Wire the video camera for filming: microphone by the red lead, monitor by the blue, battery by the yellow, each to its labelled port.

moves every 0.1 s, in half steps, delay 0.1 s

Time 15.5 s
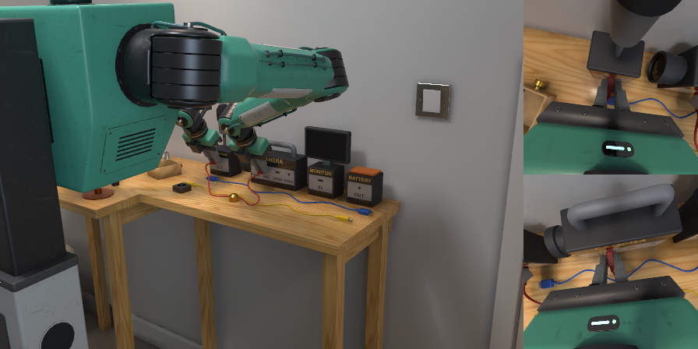C517 R497622644534582546581499442013e530541551 L461621670533583546581500442013e357540644

R499500496 L500498497
L500496497
hold
hold
R502498499 L503496500
R503500500500500500512 L504496502502500499512
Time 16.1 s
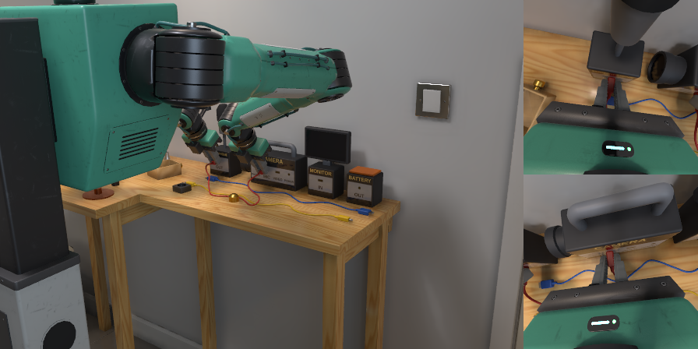C517 R497622644534581548581500442013e531540551 L461621670534581547581500442013e355541644

hold
hold
hold
R499494496 L498496494
R495482491 L495484491
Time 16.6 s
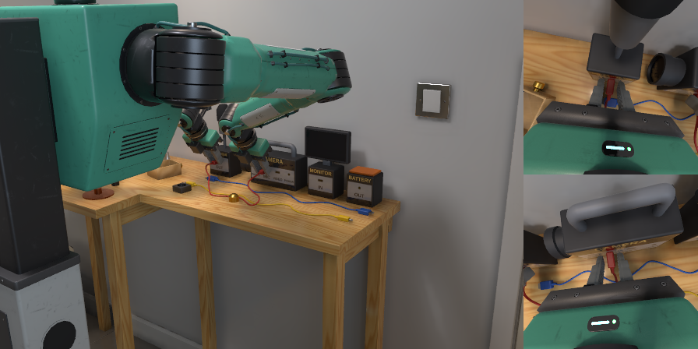C517 R497623645534581548581500442025e531541551 L461621670534581548581500442025e355541644

R493468485500500500524 L494470487500498500510e497480502
R497456474500506500500 L488454479500494500500
R508450461500512500500 L487446470500488500500
R523454441500522500500 L483450462500478500500
R536464429500532500500e530474477 L485458456500468500500
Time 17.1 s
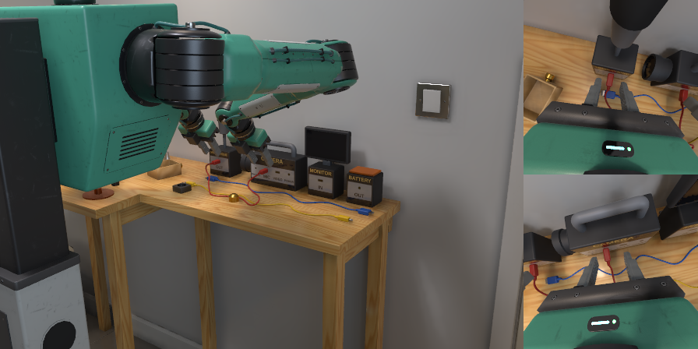C517 R497613638537581546578500437049e534536549 L458612666531581549585499447035e353537644

R546474423500538500500e529484475 L486468453501464502500
R550478425499538498500e529490472 L488472456501462502500
R554486430499538498500e529498469 L490480462501462502500
R556494436500540500500e526502472 L494490467500462500500
R560504440500540500500 L497498474500462500500
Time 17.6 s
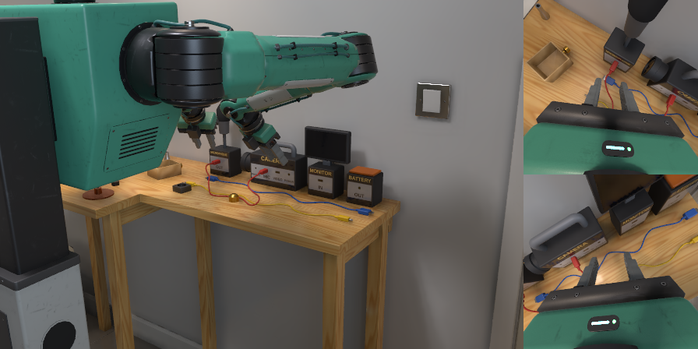C517 R509608620550581531553500415049e543532541 L455605655513581557597500477035e358536645

R564510445499538498500 L500504477500462500500
R566514448499538498500 L502506480501460502500
R566516448500540500500 L505508481501460502500
R566518448500540500500 L504510479500462500500e555518495
R564518449500538500500 L502510480502462499500e549516495
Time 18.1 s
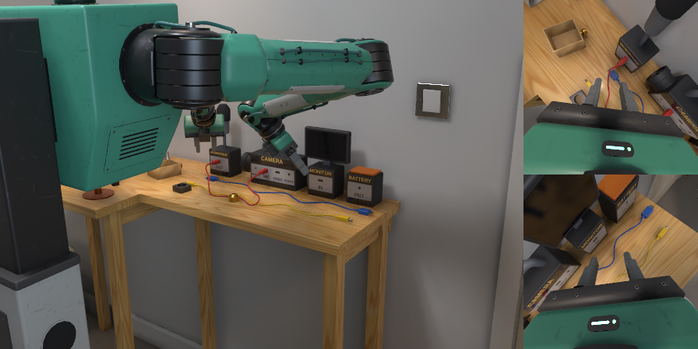C517 R526611607558581512521500402049e549535533 L455607650493581558599500512035e370541645

R563516451499538498500 L502510480502462499500
R563516451499538498500e516510475 L504512479500462500500
R563516451500538500500 L504510479501462502500e548510493
R561514452500536500500 L502508480501464502500e551496493
R549512459500532500500 L504506482500470500500e539494495
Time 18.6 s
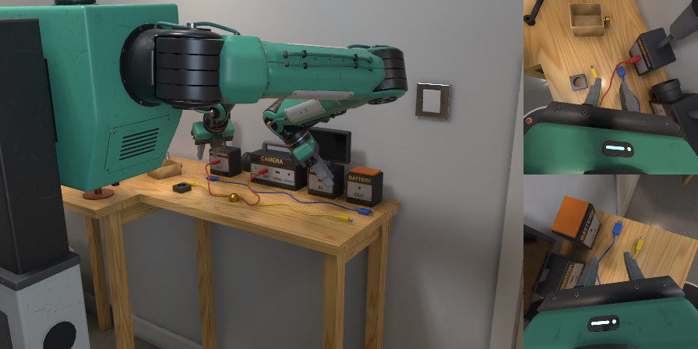C517 R542616594559581492487500401049e555537524 L456610645474581553589500545035e382545643

R535508470500524500500 L502504486500478500500
R516504485 L499502493500488500500
hold
hold
hold
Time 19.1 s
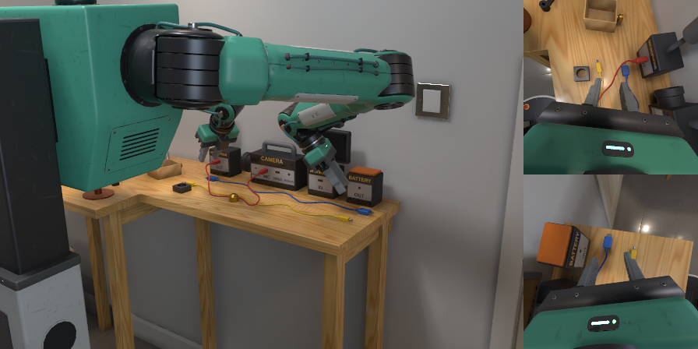C517 R549618589557581484473500404049e557539520 L457611643466581549582500557035e387545642

R499498498
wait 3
R496496498 L497498500
L496498501
R497498500
hold
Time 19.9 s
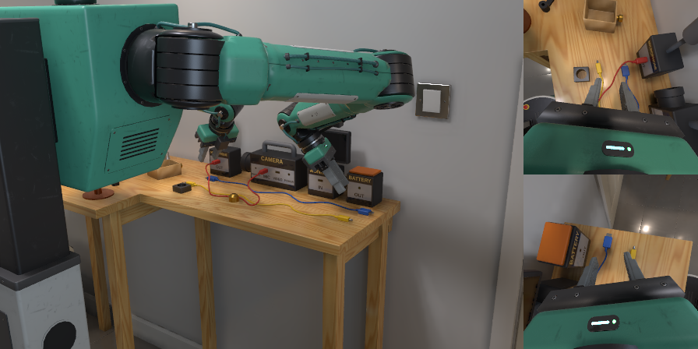C517 R549618589557581484473500404049e557539520 L456611643466581549583500556035e387545642

hold
hold
R509506495
R522516493
R537530489
R546538487
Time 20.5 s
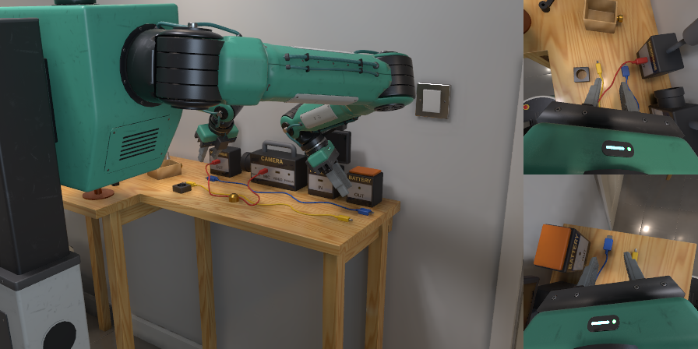C517 R552620589557581484473500404049e557540519 L456611643467581549583500556035e387545642

R550542486500498500500
R543540487
R524532491
R508524497
R499520498
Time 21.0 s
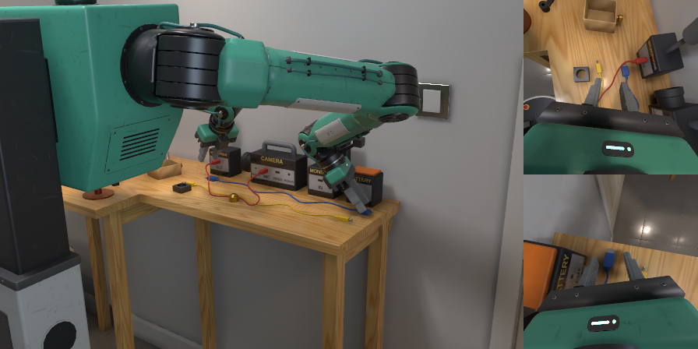C517 R562630586557581484474500403049e559544515 L456611643466581549583500556035e387545642

R497520500
hold
R499504498
hold
hold
R499504498502500499460
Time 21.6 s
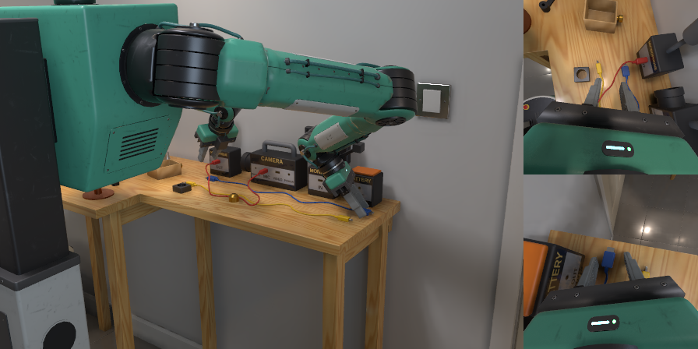C517 R562633586557580484474500403049e558546516 L456611643467581549583500556035e387545642

R499504498502500499460
R500504500500500500462
hold
R503498498 L506500495
R505490491 L520502487500498500500e528502493
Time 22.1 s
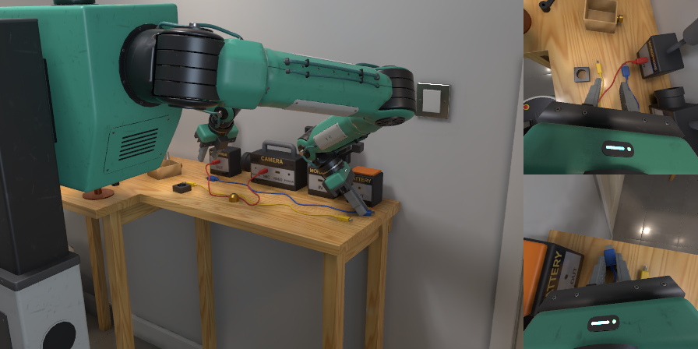C517 R562633586558580484474499403020e558546516 L456611643467581549583500556035e387545642

R514480476 L540502476502496499500e557488488
R522472457 L557502466502494499500e575488482
R530476438 L568502457500494500500e581502474
R538486425 L571504457500494500500e581508470
R542494421 L572506459502494499500e585492466
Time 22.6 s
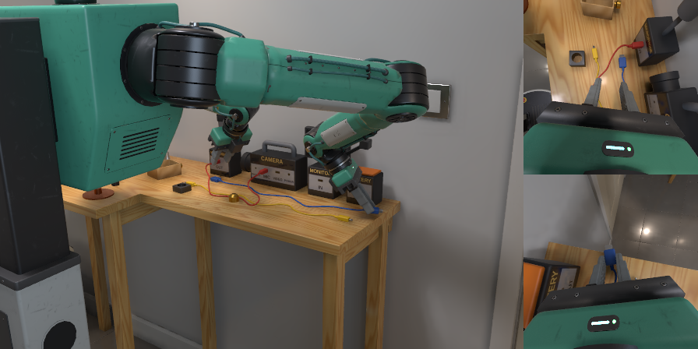C517 R566629578557580484474500403020e562543508 L468612637465581548580500559035e400544639

R542496421500500500500 L570506460502494499500e583490463
R542494421 L570504460502494499500e581502457
R543496418 L569506458500494500500
R541496419e513482426 L569506458500496500500
R541496419 L569506458500496500500
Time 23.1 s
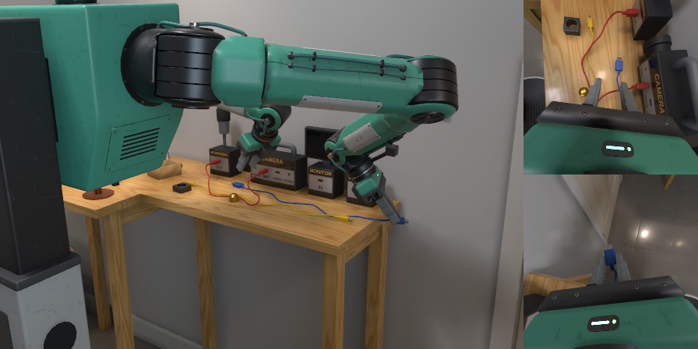C517 R578628558557580485475500403020e568539487 L486614626462580546577500564035e421544629

R541494422 L568504460502494499500
R542494421 L570504460502494499500
R541496419 L570506460502496499500
R543496418e496486427 L570506460502496499500
R537496428 L561504465500496497500
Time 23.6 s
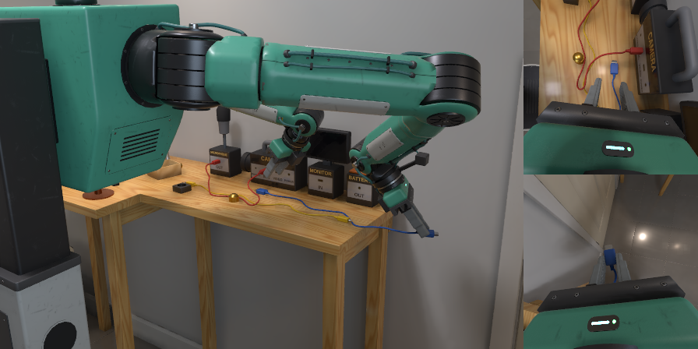C517 R589628537557581485474500403020e569536466 L505616615459580544574500568035e439548613

R528496445 L546502471500496497500
R514496466 L528500483
R504496486
hold
L496498501500500500500
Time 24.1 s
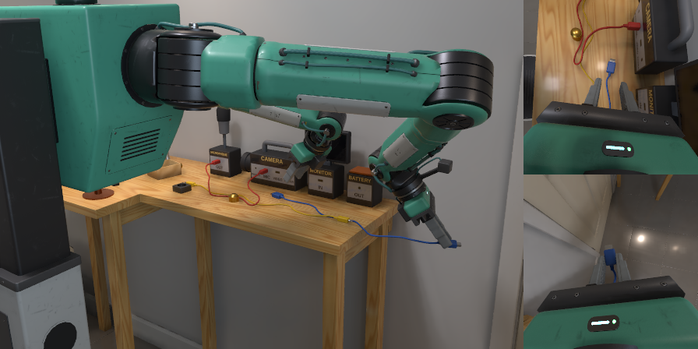C517 R596628525557581484475499403020e568533454 L516617609458580543572500570035e449549600

R497496500502500499500
hold
L496498498
R497498500
hold
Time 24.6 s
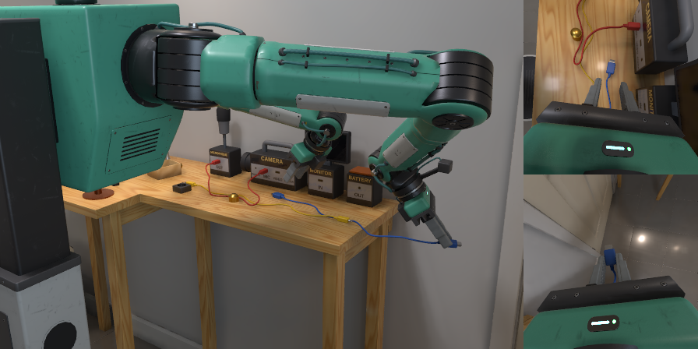C517 R596628525558580485474500403020e568534454 L516617609458580543572500570035e449549600

L494498502
hold
L494498499
hold
hold
